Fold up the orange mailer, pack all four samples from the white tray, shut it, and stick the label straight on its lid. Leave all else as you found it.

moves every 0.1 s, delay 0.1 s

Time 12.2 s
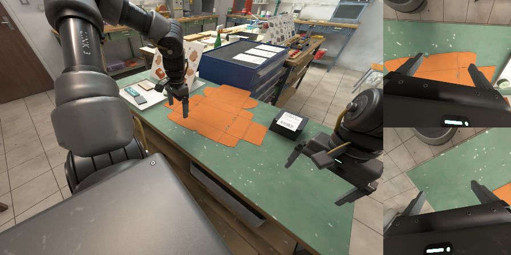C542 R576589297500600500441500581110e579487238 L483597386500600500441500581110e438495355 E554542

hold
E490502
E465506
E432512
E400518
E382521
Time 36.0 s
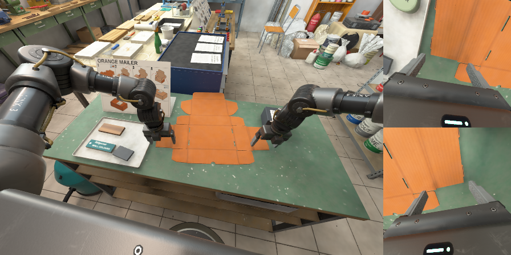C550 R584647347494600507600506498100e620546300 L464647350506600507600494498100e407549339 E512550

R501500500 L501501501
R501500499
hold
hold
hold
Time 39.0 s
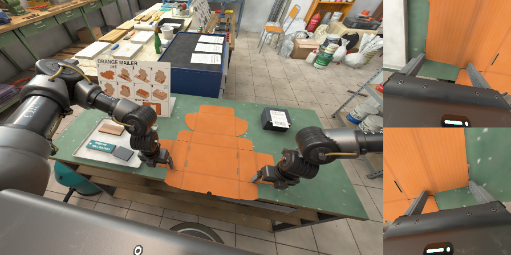C550 R578656304497600509598505483101e631553291 L463656324507600506598494483101e408558339 E512550

R498504493499501502500 L501503496
hold
hold
R501502499 L499500500
R504501505499500502500 L497496502
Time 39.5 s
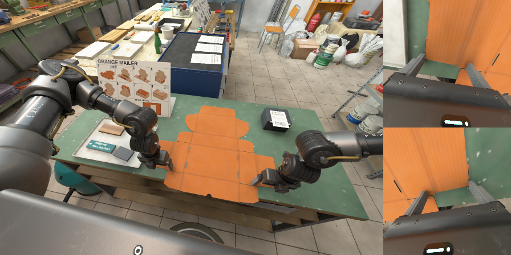C550 R578656302497600509598504483100e631554291 L463656323506600506598495482100e409558340 E512550

R508501520 L498483503500499498500
R510501537 L506471505
R509502549 L532475515502500500500
R507503546e491497509 L559488526503500502500e564486515
R505505533 L576498533504500502500e581493515
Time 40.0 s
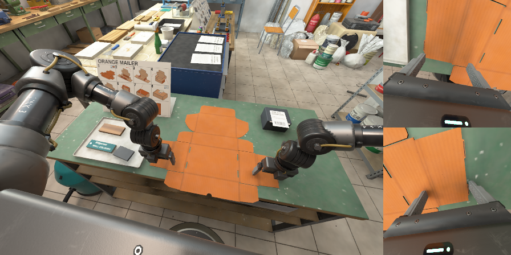C550 R581656316497600507598505482100e631553292 L469648328507599508598494483100e411552341 E512550

L579500534504500502500e580497508
L578500533505500502500e576500501
L577501532505500501500e575502496
L573512528505500501500
L566522523
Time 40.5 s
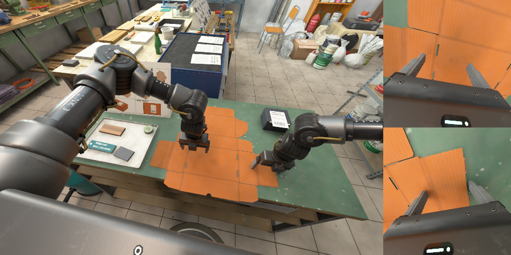C550 R582657321497600507598504482100e628552294 L506648343504599514599499483100e448550344 E512550

L543523514502500500500
L518517507
L502512502
R499503502 L499510501
R498503502 L500510501
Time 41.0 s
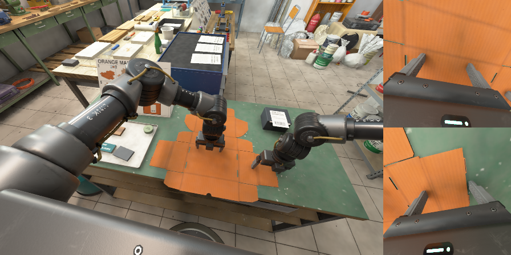C550 R582656321497600507598504482100e628552294 L520656348503599517599499483100e466557340 E512550

R497503503 L500512501
R495503503
R493503504
R493499504 L500512501
R494495503
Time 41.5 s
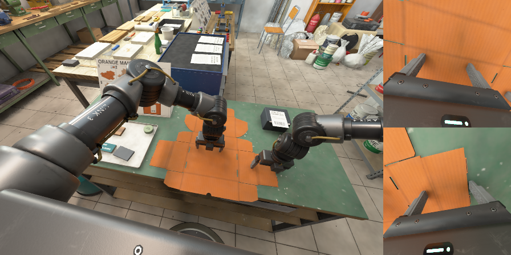C550 R581657322498600507598504482100e627552295 L520656348503598517599500483100e466558340 E512550

R495488502
R494483503
R490480503
R486477504
R481477505505500501500
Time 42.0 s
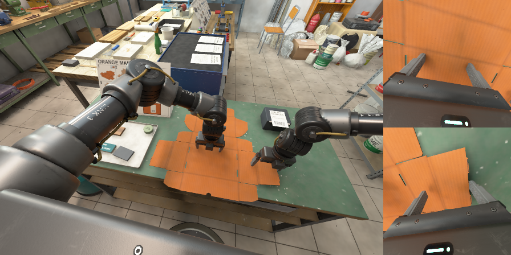C550 R579650322497600508598504482101e627548295 L520656348503598517599500483100e465558340 E512550

R477478506510500501500
R471484507512500500500
R464489508511500501500e478494517
R458496509508500502500e470497522
R460501511503500504500
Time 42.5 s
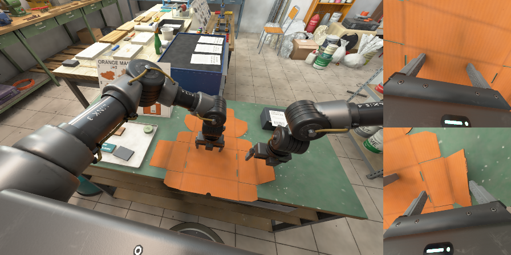C550 R569640325502598522598502483102e621542300 L520656349503598518599500483100e465558341 E512550

R485499518494499507500
R514494527486499509500
R524494545 L500512501499500500500
R515498555498500505500
R502505564504500501500e481506513
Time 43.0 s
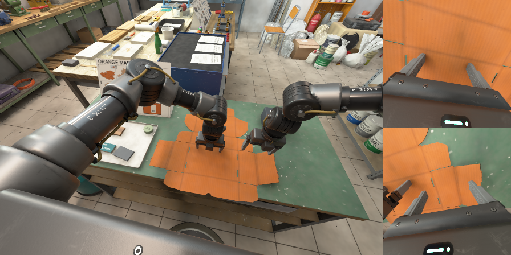C550 R568636336497599511598505482100e616538302 L519656348503598517599500483100e465558340 E512550

R497509569506500500500e472508518
R498511570507500499500
R499512569507500499500
R499514565507500498500
R498517560506500498500
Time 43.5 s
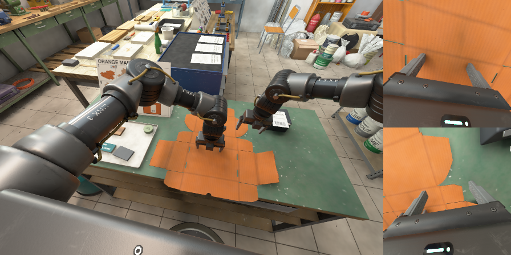C550 R568640368497598520598506483100e604543310 L520656348503598517599500483100e466558340 E512550

R499526546
R500533530
R501526515502500500500
R500513507
hold
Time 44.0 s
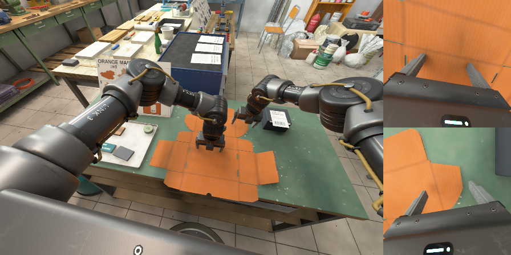C550 R568651384498597525598506483100e589555315 L520656348503598517599500483100e466558340 E512550

hold
hold
hold
hold
R500502502
R500503503
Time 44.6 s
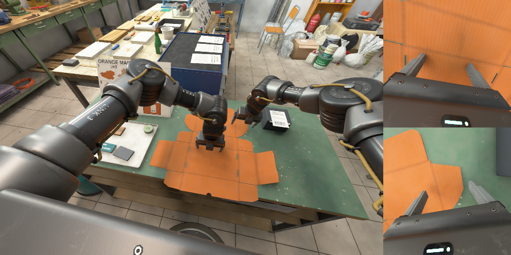C550 R568651384498597525598506483100e589556315 L520656348503598517599500483100e466558340 E512550

R500503503499500500500
hold
hold
R501502501
R500506502
R499514503
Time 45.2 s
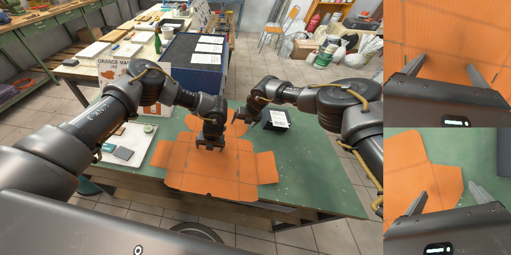C550 R568651385498597525598506483100e588556316 L520656348503598517599500483100e466558340 E512550

R497519504
R499516503
R498508503
R496505502
R494505503
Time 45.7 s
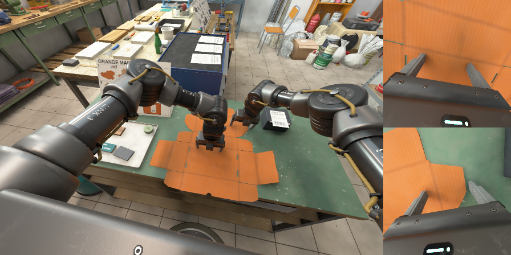C550 R567656385499597525598506483100e585560316 L520656348503598517599500483100e466558340 E512550

R491505503
R491502503
R493498503
R495493503
R493487503
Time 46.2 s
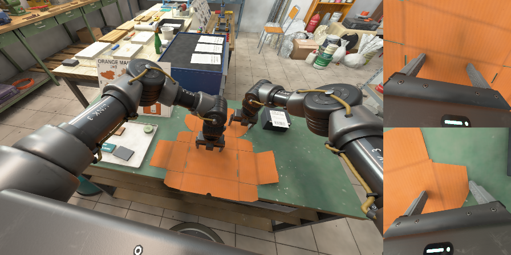C550 R565656385500597525598505483101e583560316 L520656348503598517599500483100e466558340 E512550

R491483503
R487481504
R484482504
R480483504
R489487503501500505500
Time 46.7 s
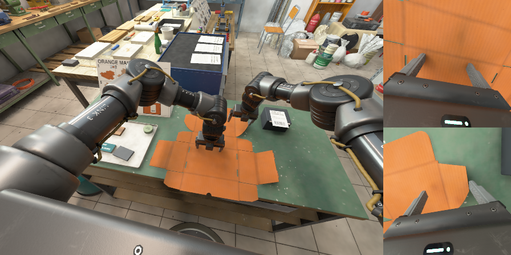C550 R562647386500597525598505483101e583554317 L520656348503598517599500483100e465558340 E512550

R508494499501500511500
R522500496505500518500 L500510501
R523502495510501523500e577509471 L500505501
R516501494515503526500e579516463 L500499501
R511500493516503526500 L499491501
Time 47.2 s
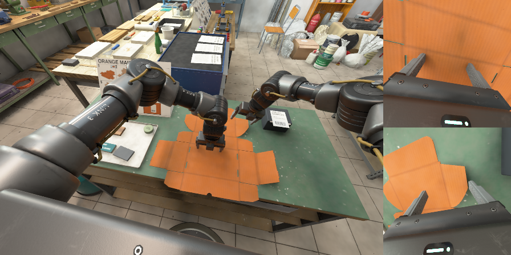C550 R566644385482593531596524483100e601553311 L520656348503599517599500483100e466557340 E512550

R510498493517504526500 L494488493505506496476e484495505
R509498493517503525500 L487491477515517490500e465504510
R509498492516503525500 L481497462522526484500e453516510
R509499493517503526500 L478499455525531480500e446525507
R509499494514503522500 L480499460523528482500
